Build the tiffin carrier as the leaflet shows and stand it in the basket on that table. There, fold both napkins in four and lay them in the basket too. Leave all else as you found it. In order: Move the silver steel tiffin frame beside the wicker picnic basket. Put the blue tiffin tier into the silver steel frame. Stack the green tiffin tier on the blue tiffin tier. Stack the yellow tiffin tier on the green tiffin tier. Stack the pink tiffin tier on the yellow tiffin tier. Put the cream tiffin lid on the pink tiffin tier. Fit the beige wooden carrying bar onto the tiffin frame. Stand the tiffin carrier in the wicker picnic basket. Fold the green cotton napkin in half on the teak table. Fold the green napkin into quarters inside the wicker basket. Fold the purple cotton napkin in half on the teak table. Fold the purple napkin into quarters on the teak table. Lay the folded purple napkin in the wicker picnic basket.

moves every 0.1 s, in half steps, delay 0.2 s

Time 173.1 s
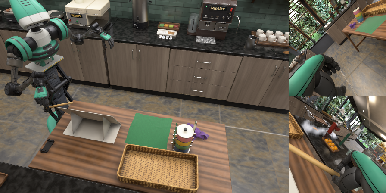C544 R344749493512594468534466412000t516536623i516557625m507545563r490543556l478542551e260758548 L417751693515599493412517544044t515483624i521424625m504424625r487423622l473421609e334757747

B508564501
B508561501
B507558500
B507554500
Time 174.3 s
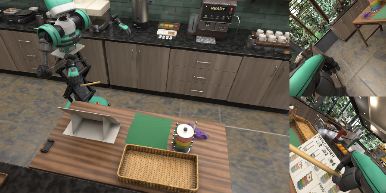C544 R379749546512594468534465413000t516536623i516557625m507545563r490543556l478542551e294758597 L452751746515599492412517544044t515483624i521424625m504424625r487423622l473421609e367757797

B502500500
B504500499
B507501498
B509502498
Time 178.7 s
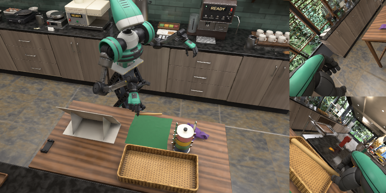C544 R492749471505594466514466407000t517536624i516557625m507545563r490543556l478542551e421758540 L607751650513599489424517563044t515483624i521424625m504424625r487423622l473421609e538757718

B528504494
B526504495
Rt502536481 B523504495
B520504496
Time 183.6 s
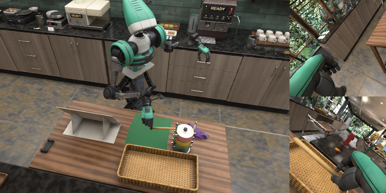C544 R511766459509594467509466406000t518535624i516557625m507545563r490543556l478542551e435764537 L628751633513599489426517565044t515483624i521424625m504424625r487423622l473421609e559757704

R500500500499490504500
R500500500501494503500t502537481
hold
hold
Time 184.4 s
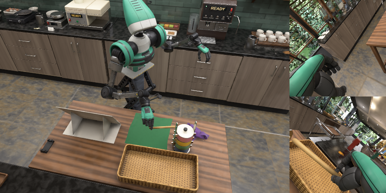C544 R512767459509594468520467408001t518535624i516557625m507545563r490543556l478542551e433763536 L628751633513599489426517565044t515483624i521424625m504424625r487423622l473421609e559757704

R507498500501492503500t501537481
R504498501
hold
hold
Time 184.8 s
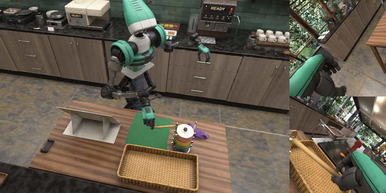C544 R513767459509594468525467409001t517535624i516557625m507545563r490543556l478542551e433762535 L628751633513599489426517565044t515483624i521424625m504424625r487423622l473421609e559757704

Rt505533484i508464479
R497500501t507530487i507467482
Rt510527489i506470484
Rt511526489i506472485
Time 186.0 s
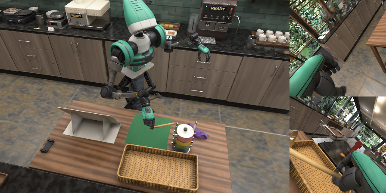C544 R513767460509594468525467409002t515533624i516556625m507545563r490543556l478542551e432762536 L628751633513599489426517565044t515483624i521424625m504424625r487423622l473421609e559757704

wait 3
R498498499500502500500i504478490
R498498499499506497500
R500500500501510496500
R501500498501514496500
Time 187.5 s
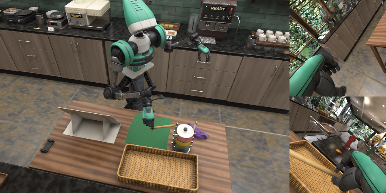C544 R513766459509594467508466406002t515533624i517556625m507545563r490543556l478542551e438764537 L628751633513599489426517565044t515483624i521424625m504424625r487423622l473421609e559757704

hold
hold
hold
hold
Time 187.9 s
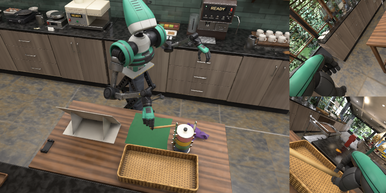C544 R513766459509594467508466406002t516533624i517556625m507545563r490543556l478542551e438764537 L628751633513599489426517565044t515483624i521424625m504424625r487423622l473421609e559757704

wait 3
R501498498
hold
R502498497
R503500495
R503500495
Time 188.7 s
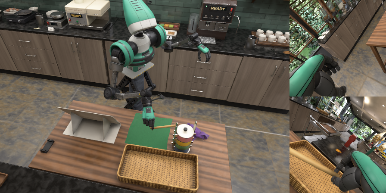C544 R513766459509594467508466406002t516533624i517556625m507545563r490543556l478542551e438764536 L628751633513599489426517565044t515483624i521424625m504424625r487423622l473421609e559757704

hold
Rt506525490
hold
hold
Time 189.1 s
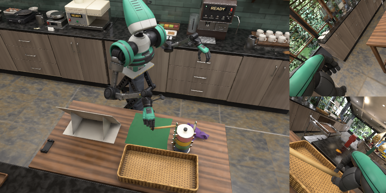C544 R514766458509594467508466406002t516533624i517556625m507545563r490543556l478542551e439764536 L628751633513599489426517565044t515483624i521424625m504424625r487423622l473421609e559757704

R506500502
R512500501
R513498502
R513498502
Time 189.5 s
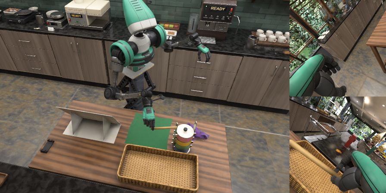C544 R514766458509594467508466406002t518533624i517556625m507545563r490543556l478542551e440764536 L628751633513599489426517565044t515483624i521424625m504424625r487423622l473421609e559757704

R515500503
R513500502
hold
hold
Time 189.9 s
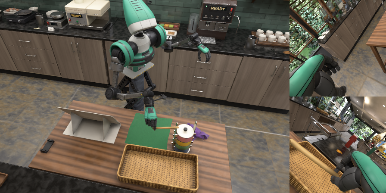C544 R517766458509594467508466406002t518533624i517556625m507545563r490543556l478542551e442764535 L628751633513599489426517565044t515483624i521424625m504424625r487423622l473421609e559757704

Rt502525490
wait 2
R497500501t502522492i503480491e492496497
R493500500t502520493i502481492
R487500498t502519493i503483493
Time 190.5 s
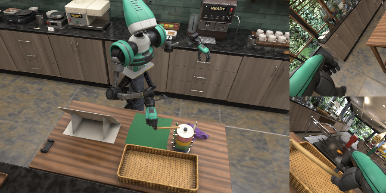C544 R518766458509594467508466406002t518534624i517556625m507545563r490543556l478542551e442764535 L628751633513599489426517565044t515483624i521424625m504424625r487423622l473421609e559757704

R482498498t501518494i503484494
R482498498
R484498499t501517495i503484494
R488500499
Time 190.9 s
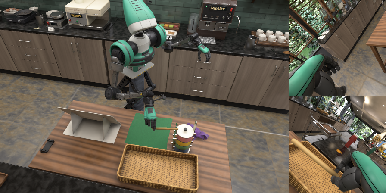C544 R515766458509594467508466406002t518533624i516557625m507545563r490543556l478542551e439764535 L628751633513599489426517565044t515483624i521424625m504424625r487423622l473421609e559757704

R491500499
Rt501517494i502484494
hold
hold
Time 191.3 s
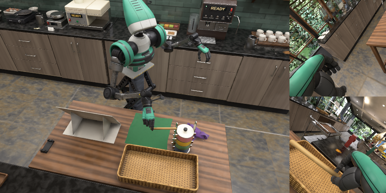C544 R513766458509594467508466406002t517534625i516557626m507545563r490543556l478542551e437764536 L628751633513599489426517565044t515483624i521424625m504424625r487423622l473421609e559757704

hold
hold
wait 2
Rt500515495
hold
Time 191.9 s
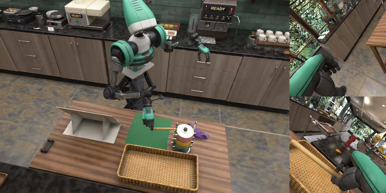C544 R513766458509594467508466406002t517534625i516557626m507545563r490543556l478542551e437764536 L628751633513599489426517565044t515483624i521424625m504424625r487423622l473421609e559757704

hold
hold
R501500503500496500500
R501500503500494500500
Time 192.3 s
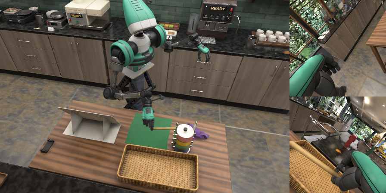C544 R513766458509594467508466406002t516534625i516557626m507545563r490543556l478542551e437764536 L628751633513599489426517565044t515483624i521424625m504424625r487423622l473421609e559757704

R501500503499492502500
R501500506501490503500
R501500506501490503500
R499500504499490502500
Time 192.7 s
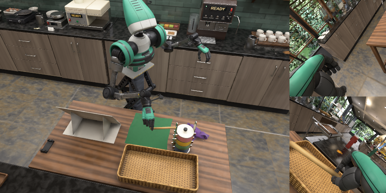C544 R513767459510594467514466407002t516534625i516557626m507545563r490543556l478542551e436763536 L628751633513599489426517565044t515483624i521424625m504424625r487423622l473421609e559757704

R501500503500490500500
R501498503500492500500
hold
hold
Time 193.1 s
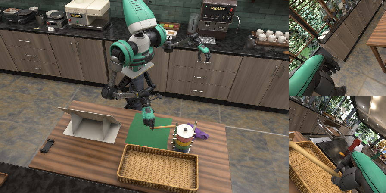C544 R513767459511594468520466408002t516534625i516557626m507545563r490543556l478542551e433763536 L628751633513599489426517565044t515483624i521424625m504424625r487423622l473421609e559757704

hold
R501500498
R503498495
R505496493
R503496495
hold
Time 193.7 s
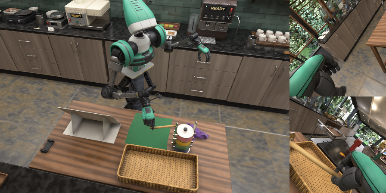C544 R514766459511594468521466408002t516534625i516557626m507545563r490543556l478542551e434763536 L628751633513599489426517565044t515483624i521424625m504424625r487423622l473421609e559757704

hold
R500498500
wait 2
R504500501t500516494
R507498500
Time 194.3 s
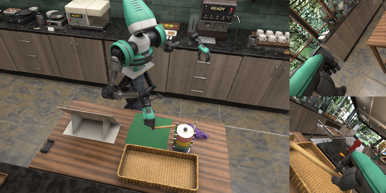C544 R514766458511594468521466408002t516534625i516557626m507545563r490543556l478542551e434762535 L628751633513599489426517565044t515483624i521424625m504424625r487423622l473421609e559757704

R510498500
R513500502
R515500503
R515500503500498500500
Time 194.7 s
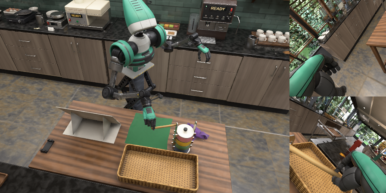C544 R515766458511594468520466408002t514534624i516557626m507545563r490543556l478542551e436762535 L628751633513599489426517565044t515483624i521424625m504424625r487423622l473421609e559757704

R511498502
Rt504515495
hold
hold
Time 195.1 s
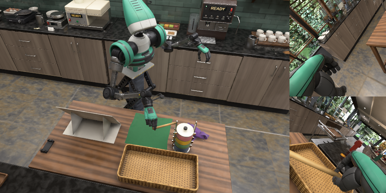C544 R517766458511594468521466408002t513534624i516557626m507545563r490543556l478542551e437763534 L628751633513599489426517565044t515483624i521424625m504424625r487423622l473421609e559757704

R499500502
R494500501
R491500499
R489500498
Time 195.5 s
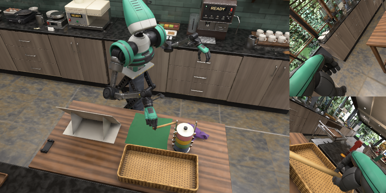C544 R517766459511594468521466408002t513534624i516557626m507545563r490543556l478542551e437763535 L628751633513599489426517565044t515483624i521424625m504424625r487423622l473421609e559757704

R488498499
R487498498
R485500497
R485500497t504515495
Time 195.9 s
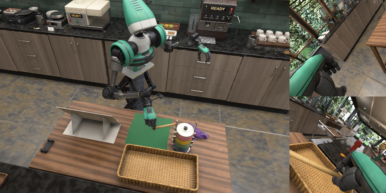C544 R515766458511594468521466408002t514534624i516557626m507545563r490543556l478542551e435762535 L628751633513599489426517565044t515483624i521424625m504424625r487423622l473421609e559757704

hold
R497498501
hold
hold
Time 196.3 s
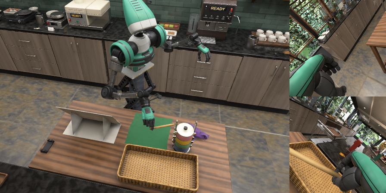C544 R513766458511594468521466408002t515534624i516557626m507545563r490543556l478542551e433762536 L628751633513599489426517565044t515483624i521424625m504424625r487423622l473421609e559757704

R498498511 L487500479497502498500
R495498521 L473502455493506495500
R494498530 L460506431490510490500
R494496534e484502509 L450506417486512488500
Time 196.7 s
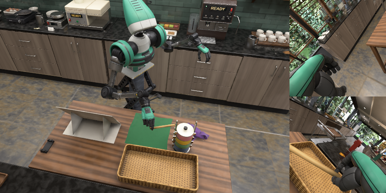C544 R513765459511594468521466408002t515534624i516557626m507545563r490543556l478542551e432763537 L627751630514598487427519566044t515483624i521424625m504424625r487423622l473421609e559758703

R494496537 L445506410486512488500
R497496537 L445506407486514488500
R501496534 L445506407485514487500
R505496535502498501500 L445508407483514489500
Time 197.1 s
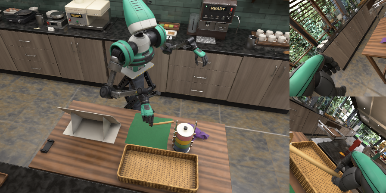C544 R511765467511594468521466408002t515534624i516557626m507545563r490543556l478542551e429764539 L617752612520595478434530569044t515483624i521424625m504424625r487423622l473421609e557762699

R512496535502496501500 L445508407483514489500
R519498532500496500500 L445508407485514490500
R524498529500496500500 L445508407486512488500
R526498525500494500500 L448508406483512489500
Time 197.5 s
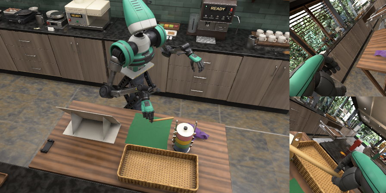C544 R513764474511594468523467409002t515534624i516557626m507545563r490543556l478542551e430765541 L605754592525590465445543571044t515483624i521424625m504424625r487423622l473421609e556767692

R529498522502494501500 L448508406483514489500
R529498522500494500500 L445508407485514487500
R530498523500494500500 L447508408485514487500
R530498523501494498500 L447508408485514490500
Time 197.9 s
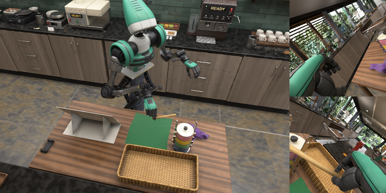C544 R519764479512594469526467409002t515534624i516557626m507545563r490543556l478542551e433766540 L594755572528584454455554571044t515483624i521424625m504424625r487423622l473421609e553773681

R530498523501494498500 L448510406485514490500
R530498523500494500500 L448510406485512487500
R529498522500494500500 L448510406485512487500
R529498522500494500500e518500495 L448510406486514488500e485506444
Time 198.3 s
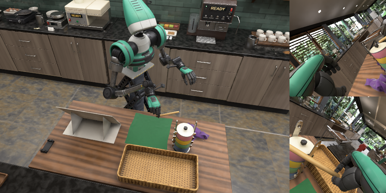C544 R525764484514594470530467411002t515534624i516557626m507545563r490543556l478542551e437767540 L582756552530576443467565568044t515483624i521424625m504424625r487423622l473421609e548777668

R529498522500494500500e519500494 L448510406485514490500e510496449
R530498523500494500500e519500496 L449510407485512490500e527490450
R530498520 L451510411485512490500e516490448
R528498519501496498500 L455510416486512488500e492494444
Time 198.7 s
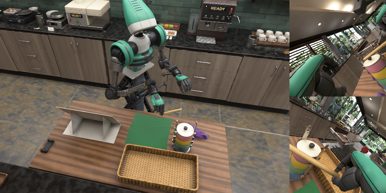C544 R531763489515594470534466412002t515534624i516557626m507545563r490543556l478542551e441767539 L571757532531567432479574564044t515483624i521424625m504424625r487423622l473421609e548777657

R522498517501494498500 L464510432488510492500
R516498516 L474508453492508494500
R509498508500498500500 L487504477
hold
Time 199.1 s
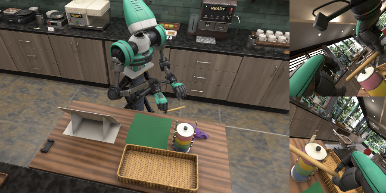C544 R536763492516594471536467413002t515534624i516557626m507545563r490543556l478542551e445767539 L562759516529558424489581558044t515483624i521424625m504424625r487423622l473421609e545776647

L503500499
hold
L501502498t500497500i500502500m500502500r500503500l500504500
L503512485t500496500m500501500r500504500
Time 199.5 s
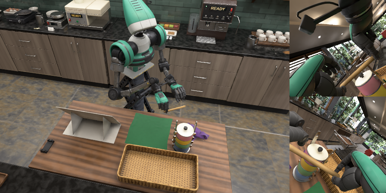C544 R537763493516594471537467413002t515534624i516557626m507545563r490543556l478542551e445767539 L561759514529557423490581557044t515483624i521424625m504424625r487423622l473421609e545776646

L506520470t501483497i500508499m500504499
L509524462t500498500i500503500m500503500
R500500500 L510526463t500490498i500506499m500504499
L511522469t499507502i500498501m500500501e502492475
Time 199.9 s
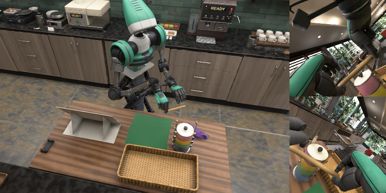C544 R537763493516594471537467413002t515534624i516557626m507545563r490543556l478542551e445767539 L561762510529557423490581557031t516473623i521429625m504426625r487427622l473424609e543775642

L510518475e511490481
L506510487m500499501e510494490
Le503498495
L500500500
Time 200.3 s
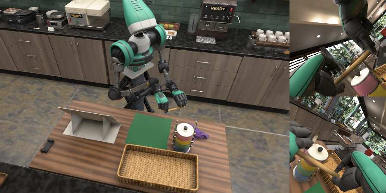C544 R537763493516594471537467413002t515534624i516557626m507545563r490543556l478542551e445767539 L563766503529557423490581557034t515477625i521428626m504427625r487427622l473424609e544774638

hold
Lt500496500i500504500m500503500r500503500l500504500
Lt500493500i500506500m500505500r500505500l500506500
Li500506500m500505500r500505500
Lt500494500i500506500m500505500r500505500l500505500
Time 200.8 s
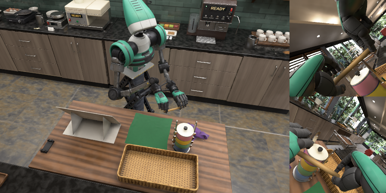C544 R537763493516594471537467413002t515534624i516557626m507545563r490543556l478542551e445768539 L563766503529557423490581557033t515477625i521429626m504429625r487428622l473426609e544774638

Lt500495500i500506500m500505500r500505500l500505500
Lt500495500i500506500m500505500r500505500l500505500
Lt500495500i500506500m500505500r500505500l500504500
Lt500495500i500506500m500505500r500505500l500504500
